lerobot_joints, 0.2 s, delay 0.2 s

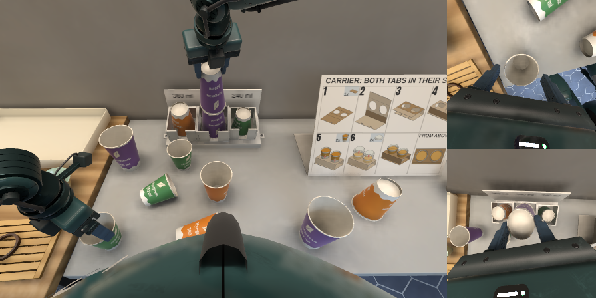R joints 122 1 -126 74 -75 52 53, 597 31 294, 50 9 -86, 26 -96 5, 53. L joints 38 82 -59 140 -113 78 29, 285 284 105, 7 -4 -100, -49 -87 0, 86. Torso joints 389. Base. Head 0 49. Camera 107 0 554, 66 0 -75, 0 -100 0
{"right_j1.pos": 122.0, "right_j2.pos": 0.7, "right_j3.pos": -125.6, "right_j4.pos": 74.4, "right_j5.pos": -74.5, "right_j6.pos": 51.8, "right_j7.pos": 53.2, "right_grip.pos": 48, "left_j1.pos": 37.9, "left_j2.pos": 81.7, "left_j3.pos": -59.0, "left_j4.pos": 140.0, "left_j5.pos": -112.6, "left_j6.pos": 77.8, "left_j7.pos": 28.6, "left_grip.pos": 78, "t1.pos": 389.0, "forward.pos": 0.0, "left.pos": 0.0, "turn_left.pos": 0.0, "pan.pos": 0.0, "tilt.pos": 48.6}

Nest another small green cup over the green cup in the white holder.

{"right_j1.pos": 114.0, "right_j2.pos": -0.5, "right_j3.pos": -127.4, "right_j4.pos": 71.6, "right_j5.pos": -81.6, "right_j6.pos": 47.5, "right_j7.pos": 56.0, "right_grip.pos": 47, "left_j1.pos": 35.4, "left_j2.pos": 79.8, "left_j3.pos": -61.0, "left_j4.pos": 137.9, "left_j5.pos": -117.1, "left_j6.pos": 75.6, "left_j7.pos": 28.9, "left_grip.pos": 74, "t1.pos": 387.2, "forward.pos": 0.0, "left.pos": -0.2, "turn_left.pos": 0.0, "pan.pos": -0.1, "tilt.pos": 48.6}
